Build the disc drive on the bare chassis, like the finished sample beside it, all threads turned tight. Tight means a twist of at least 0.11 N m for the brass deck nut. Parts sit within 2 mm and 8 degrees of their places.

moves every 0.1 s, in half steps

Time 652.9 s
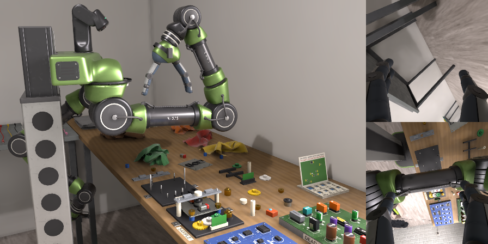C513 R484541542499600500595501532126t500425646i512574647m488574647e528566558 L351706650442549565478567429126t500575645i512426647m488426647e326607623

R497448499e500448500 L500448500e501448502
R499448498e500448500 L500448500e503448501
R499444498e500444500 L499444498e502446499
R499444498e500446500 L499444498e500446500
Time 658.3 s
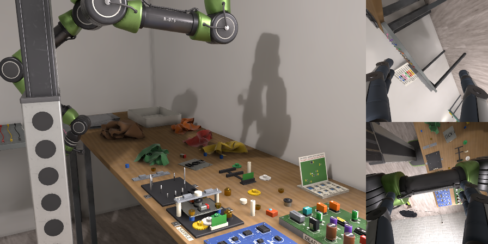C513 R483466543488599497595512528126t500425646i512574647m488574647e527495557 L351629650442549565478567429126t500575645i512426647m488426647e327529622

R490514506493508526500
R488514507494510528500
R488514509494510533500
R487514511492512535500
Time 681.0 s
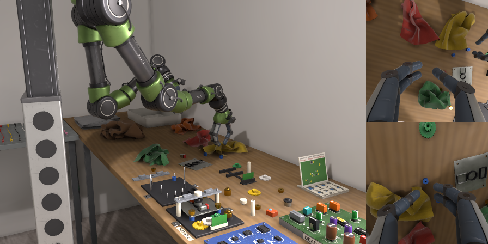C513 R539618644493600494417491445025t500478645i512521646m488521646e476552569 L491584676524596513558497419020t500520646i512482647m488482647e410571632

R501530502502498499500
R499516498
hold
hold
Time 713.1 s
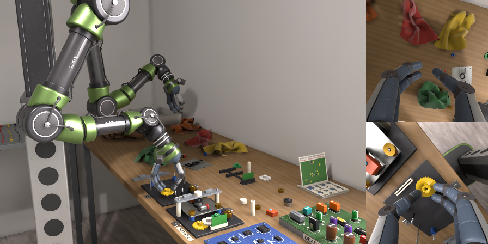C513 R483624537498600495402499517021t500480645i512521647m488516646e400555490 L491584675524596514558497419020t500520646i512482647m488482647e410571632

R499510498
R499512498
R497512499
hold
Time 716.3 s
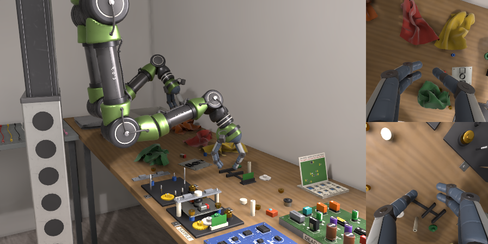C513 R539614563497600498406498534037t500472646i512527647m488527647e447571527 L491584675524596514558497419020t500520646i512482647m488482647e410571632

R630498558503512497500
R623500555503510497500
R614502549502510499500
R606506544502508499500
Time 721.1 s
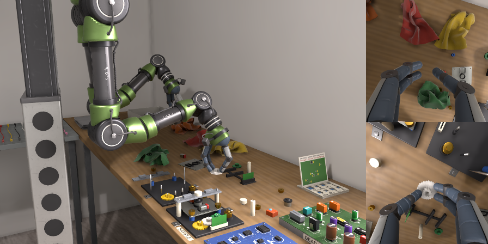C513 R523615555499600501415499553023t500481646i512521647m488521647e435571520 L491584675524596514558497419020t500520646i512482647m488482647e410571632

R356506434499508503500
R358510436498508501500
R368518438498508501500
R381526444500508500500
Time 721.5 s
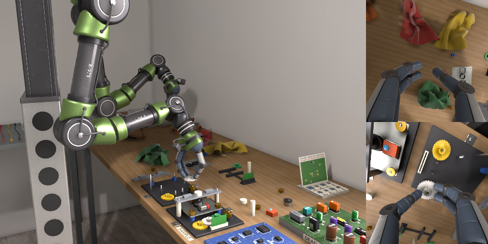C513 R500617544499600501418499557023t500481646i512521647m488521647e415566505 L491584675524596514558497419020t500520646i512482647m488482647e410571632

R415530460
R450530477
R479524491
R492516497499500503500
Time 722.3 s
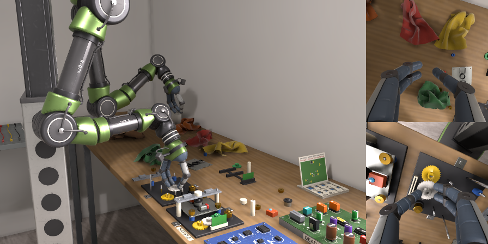C513 R489622539498600500419498559023t500481646i512521647m488521647e406561498 L491584675524596514558497419020t500520646i512482647m488482647e410571632

R501510497503500501500
R502512499
R500512500
R499512498
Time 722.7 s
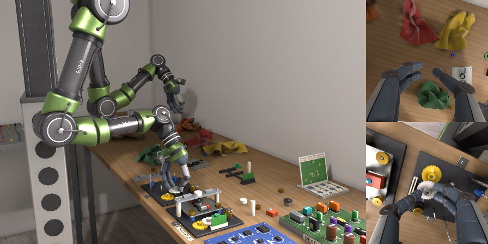C513 R489624539498600501419497559023t500481646i512521647m488521647e406561499 L491584675524596514558497419020t500520646i512482647m488482647e410571632

R497510499
R499508498
hold
hold
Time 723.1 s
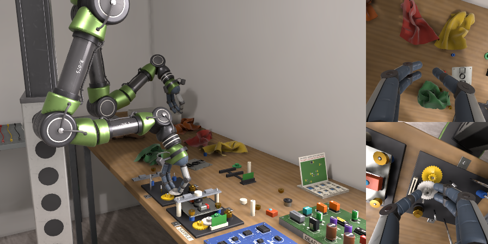C513 R489626538498600501419497559023t500481646i512521647m488521647e406561499 L491584675524596514558497419020t500520646i512482647m488482647e410571632

hold
R498504501
R498508501
R498512501
R497514499
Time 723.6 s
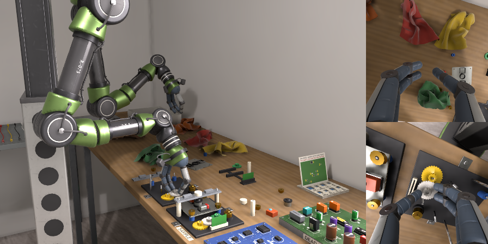C513 R489627539498600501419497559023t500481646i512521647m488521647e406562499 L491584675524596514558497419020t500520646i512482647m488482647e410571632

Rt500511496i500490497m500490497
Rt500503498i500495498m500496498
Rt500497500i500499500m500499500
R499504498t500497500i500500499m500501500
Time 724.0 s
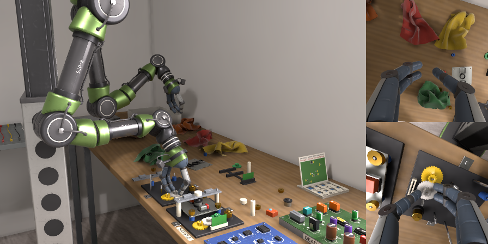C513 R489628539498600501419497559023t500480645i512521647m488520647e406561499 L491584675524596514558497419020t500520646i512482647m488482647e410571632

Rt500497500m500501500
Rt500497501
Rt500497501
Rt500497501
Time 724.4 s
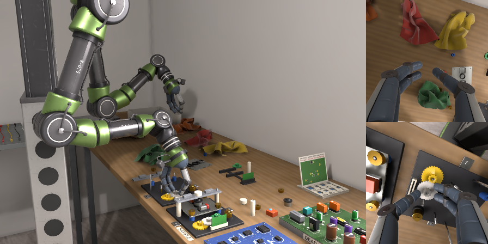C513 R489628538498600501419497559026t500478645i512521646m488521646e406562499 L491584675524596514558497419020t500520646i512482647m488482647e410571632

Rt500497501
Rt500497501
Ri500499501
hold
R501488502t500494501i500502501m500503501
R505464507i500503500m500503500
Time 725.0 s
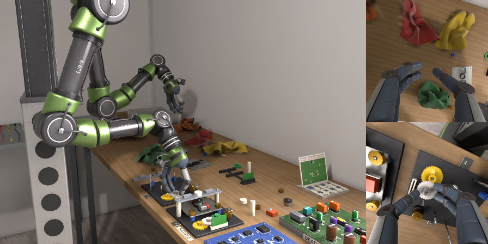C513 R489627539498600501419497559030t500475646i512522647m488522647e406562499 L491584675524596514558497419020t500520646i512482647m488482647e410571632

R523442525500504500500t500495500m500502500
R547430554500508500500t500500499
R571438582500512500500t500502499
R584454598500512500500t500503500
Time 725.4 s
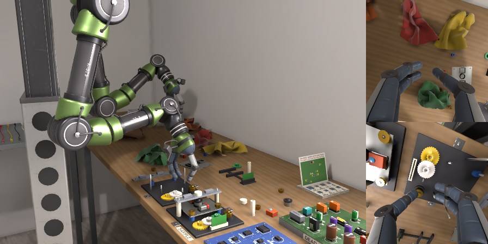C513 R497617548498600501422498563033t500474645i512524647m488524647e415566503 L491584675524596514558497419020t500520646i512482647m488482647e410571632

R589470605500514500500t500502500
R589482607500514500500
R592488608500514500500
R593492610500516500500
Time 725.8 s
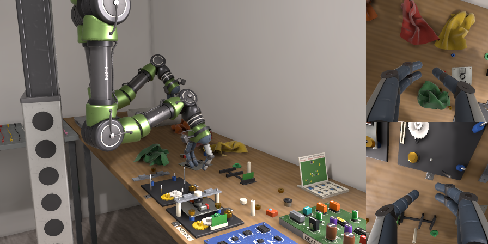C513 R513614566498600501427498569031t500475646i512524647m488524647e435571518 L491584675524596514558497419020t500520646i512482647m488482647e410571632

R595494609500516500500
R593496610502516499500
R591498604502514499500
R586498599501512497500
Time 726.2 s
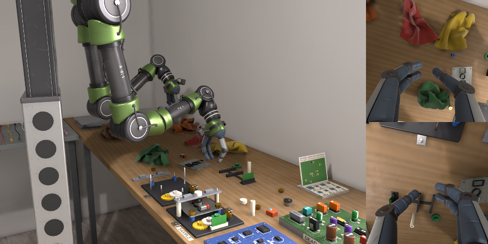C513 R528614584498600501434498575031t500475646i512524647m488524647e453570535 L491584675524596514558497419020t500520646i512482647m488482647e410571632

R580498593501512497500
R575500586501512497500
R568502581502512499500
R564504574500510500500
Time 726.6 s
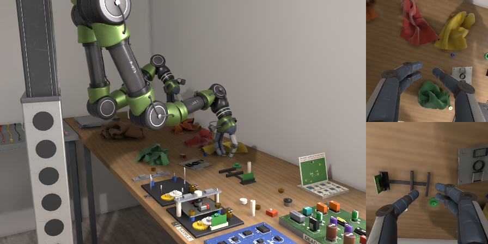C513 R540615599499600501439498579031t500475646i512524647m488524647e467564550 L491584675524596514558497419020t500520646i512482647m488482647e410571632

R559506567500510500500
R555508562502508499500
R547510554502508499500
R541516548
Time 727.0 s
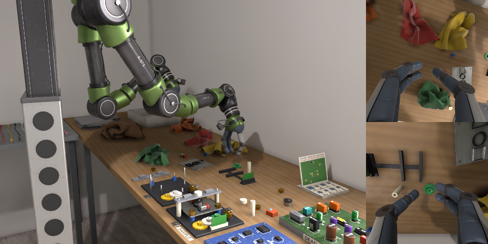C513 R549617609499600501443498582031t500475646i512524647m488524647e478555561 L491584675524596514558497419020t500520646i512482647m488482647e410571632

R532520537501504497500
R520524522
R508522510500502500500
R503516503
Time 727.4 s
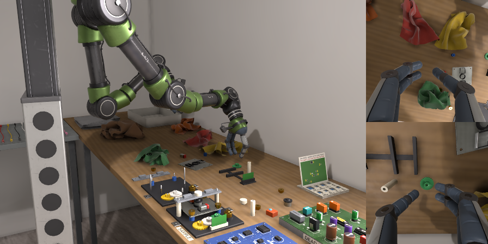C513 R553621613499600501444498583031t500475646i512524647m488524647e483550566 L491584675524596514558497419020t500520646i512482647m488482647e410571632

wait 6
R499498496
hold
hold
hold
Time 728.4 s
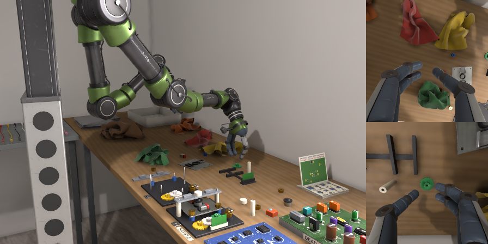C513 R553621613499600501444498583031t500475646i512524647m488524647e484549567 L491584675524596514558497419020t500520646i512482647m488482647e410571632

R499516498
R499532498
R499544498
R499544498
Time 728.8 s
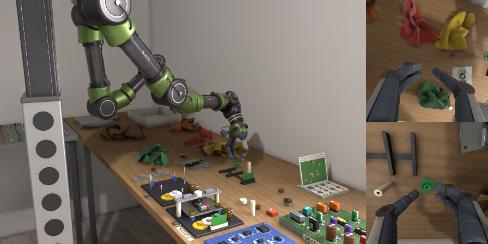C513 R553625613499600501444498583031t500475646i512524647m488524647e485547568 L491584675524596514558497419020t500520646i512482647m488482647e410571632

R499538496
R499526496t500504500i500495500m500496500
R499514496t500505500m500495500
Rt500505500i500495500m500495500
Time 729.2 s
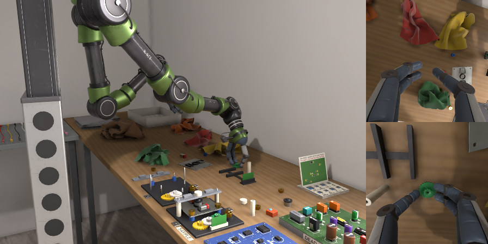C513 R553631613499600501444498583026t500478646i512521647m488521647e486545569 L491584675524596514558497419020t500520646i512482647m488482647e410571632

Rt500505500i500495500m500495500
Rt500505500i500495500m500495500
Rt500505500i500494500m500495500
Rt500505500i500494500m500499500
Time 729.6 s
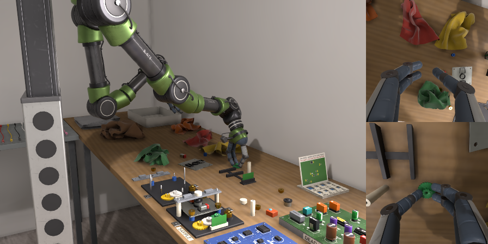C513 R553631613499600501444498583017t500483646i512517647m488517647e486545569 L491584675524596514558497419020t500520646i512482647m488482647e410571632

Rt500503499i500497499m500497499
R497502499502500499500t500509496i500492496m500493497
Rt500514493i500488494m500488495
Rt500515493i500487494m500487495
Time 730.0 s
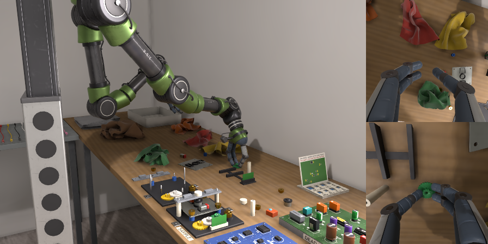C513 R553631613499600502444498583017t500483645i512517647m488517647e486546569 L491584675524596514558497419020t500520646i512482647m488482647e410571632

Ri500487495
hold
hold
R499486496
R496472495
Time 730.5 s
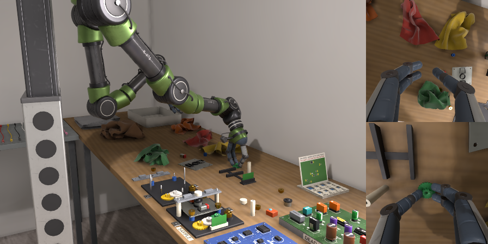C513 R553630613499600502444498583017t500483645i512517647m488517647e486546569 L491584675524596514558497419020t500520646i512482647m488482647e410571632

R494456490
R487448484
R479448474500502500500
R472450466
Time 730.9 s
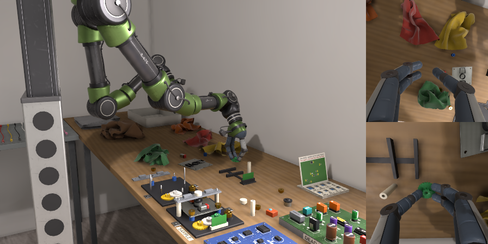C513 R551622611499600502445498583017t500483645i512517647m488517647e482551565 L491584675524596514558497419020t500520646i512482647m488482647e410571632

R463456456
R458462448
R450470440500502500500
R443474432
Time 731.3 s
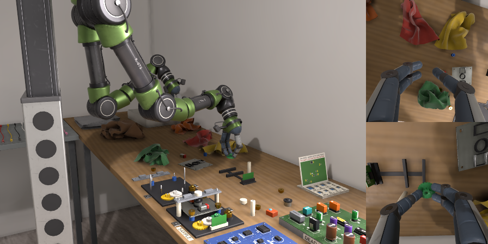C513 R544616603500600502445498584017t500483645i512517647m488517647e474559557 L491584675524596514558497419020t500520646i512482647m488482647e410571632

R436480424498504501500
R430484416
R423490408498504501500
R415494400500504500500
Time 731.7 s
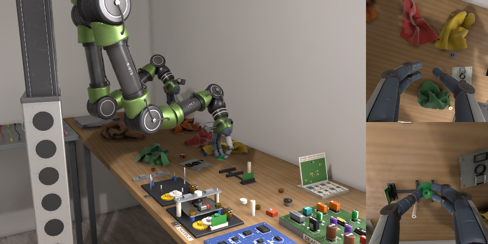C513 R533614589500600502447498585017t500483645i512517647m488517647e463566545 L491584675524596514558497419020t500520646i512482647m488482647e410571632

R407498390501504502500
R402498384501504502500
R398500377
R394502374500504500500
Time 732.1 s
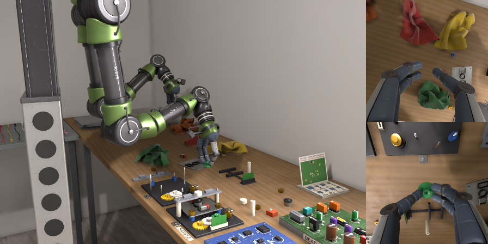C513 R517614569499600503449497586017t500483645i512517647m488517647e447571529 L491584675524596514558497419020t500520646i512482647m488482647e410571632

R394506374498504501500
R395508376498506501500
R400518383
R411526395500504500500
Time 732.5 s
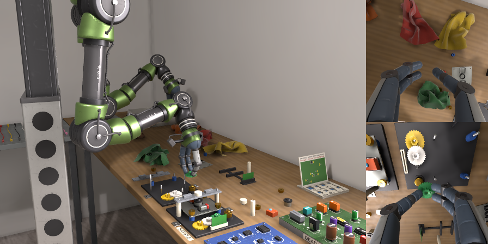C513 R501616549499600502451498587017t500483645i512517647m488517647e427570512 L491584675524596514558497419020t500520646i512482647m488482647e410571632

R436532426
R464532458
R484524482
hold
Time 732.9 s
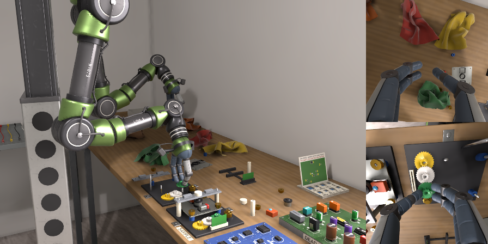C513 R495621542499600503452497588017t500483645i512517647m488517647e417567506 L491584675524596514558497419020t500520646i512482647m488482647e410571632

R497506499
hold
hold
hold
hold
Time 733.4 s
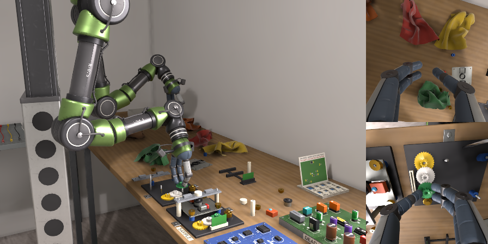C513 R495621542499600502452497588017t500483645i512517647m488517647e416567506 L491584675524596514558497419020t500520646i512482647m488482647e410571632

hold
hold
R500500500
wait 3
R499502498
R500506500498500501500
R500510500
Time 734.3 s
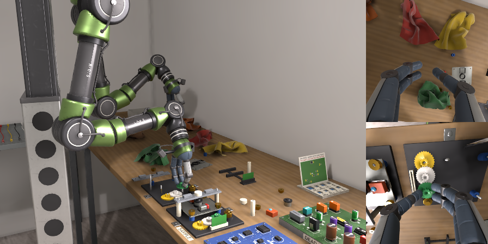C513 R495622542499600502452498588017t500483645i512517647m488517647e417567506 L491584675524596514558497419020t500520646i512482647m488482647e410571632

R500510500
R499512498
R499510498
R497508499
